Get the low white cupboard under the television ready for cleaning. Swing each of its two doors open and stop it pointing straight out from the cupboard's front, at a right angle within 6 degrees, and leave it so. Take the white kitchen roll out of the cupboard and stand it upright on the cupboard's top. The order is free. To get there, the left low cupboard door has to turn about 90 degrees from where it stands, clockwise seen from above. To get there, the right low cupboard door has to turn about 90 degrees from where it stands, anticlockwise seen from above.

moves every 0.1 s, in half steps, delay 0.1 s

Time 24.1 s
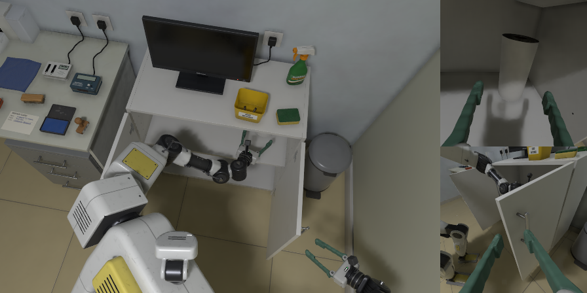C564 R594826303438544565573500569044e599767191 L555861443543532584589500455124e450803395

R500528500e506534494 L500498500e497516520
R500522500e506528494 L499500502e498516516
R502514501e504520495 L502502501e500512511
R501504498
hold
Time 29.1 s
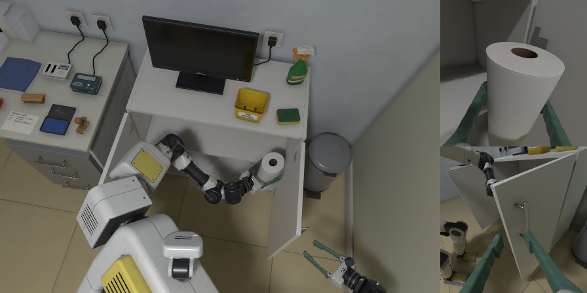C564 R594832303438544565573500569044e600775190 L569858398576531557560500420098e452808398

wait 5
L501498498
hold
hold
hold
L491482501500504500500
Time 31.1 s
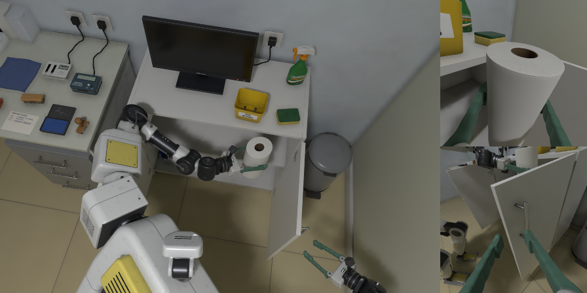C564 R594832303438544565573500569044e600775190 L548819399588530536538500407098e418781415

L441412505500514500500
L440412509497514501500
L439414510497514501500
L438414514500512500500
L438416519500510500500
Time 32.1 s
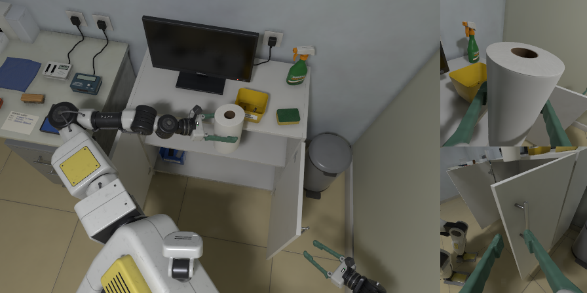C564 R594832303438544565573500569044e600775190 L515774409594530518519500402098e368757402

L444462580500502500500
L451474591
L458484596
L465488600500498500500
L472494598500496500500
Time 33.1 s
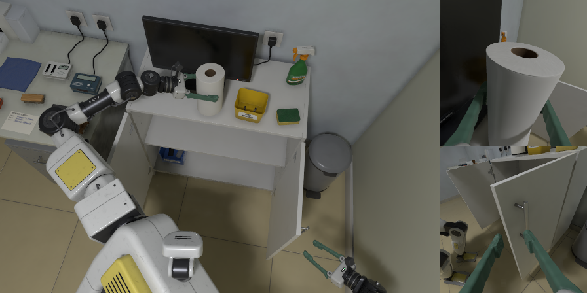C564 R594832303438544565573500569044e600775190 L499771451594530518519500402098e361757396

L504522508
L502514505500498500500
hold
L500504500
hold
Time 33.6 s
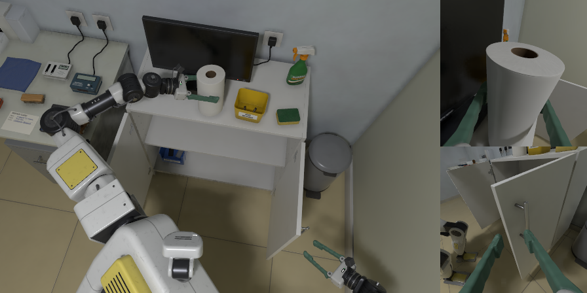C564 R594832303438544565573500568044e600775190 L499775452594530519519500402098e362758397

L500504500500500500526
hold
hold
hold
hold
hold
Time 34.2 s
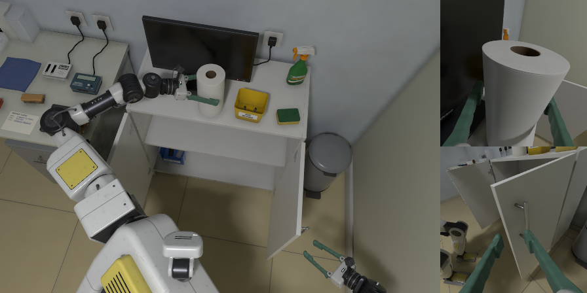C564 R594832303438544565573500569044e600775190 L499775452594530519519500402124e362758397

L496500501
L482496496
L465492492
L443486487
L428484483
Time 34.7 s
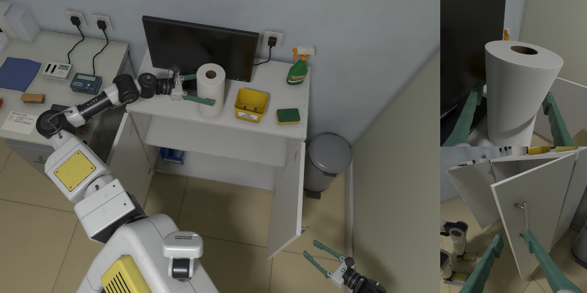C564 R595832303438544565573500569044e600775190 L494774451594530519520500402124e359758394

L419480482e453508447
L417480482e453512446
L417480482e458510445
L424480482e463508449
L438484485
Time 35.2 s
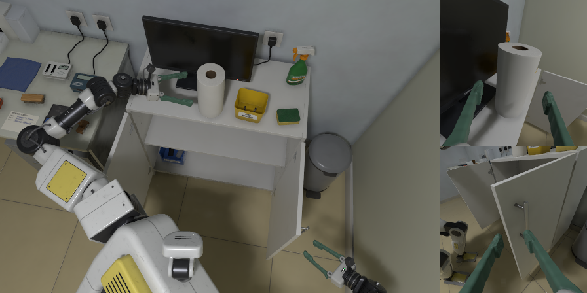C564 R595832303438544565573500568044e600775190 L472769447594530519520500402124e346760380

L455488490
L478494497
hold
L500502500
hold
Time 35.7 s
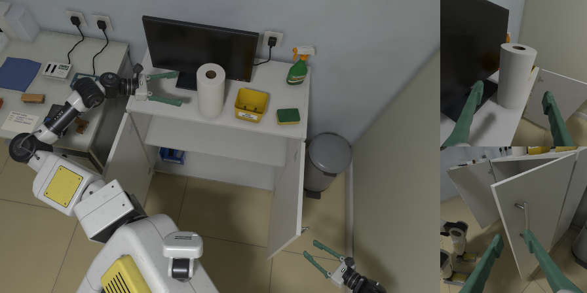C564 R594832303438544565573500569044e600775190 L464767445594530519520500402124e341760373

hold
hold
hold
hold
hold
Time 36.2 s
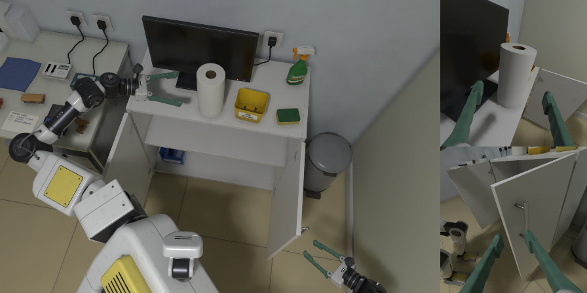C564 R594832303438544565573500569044e600775190 L464767445594530519519500402124e341760373

hold
hold
hold
hold
hold
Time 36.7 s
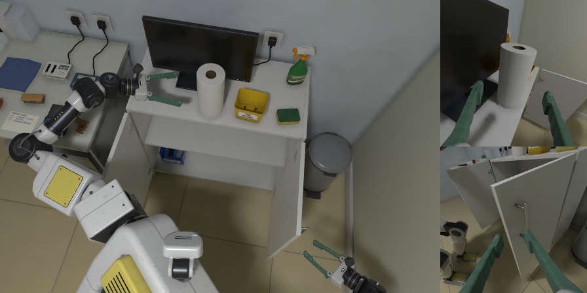C564 R594832303438544565573500569044e600775190 L464767445594530519519500402124e341760373

done
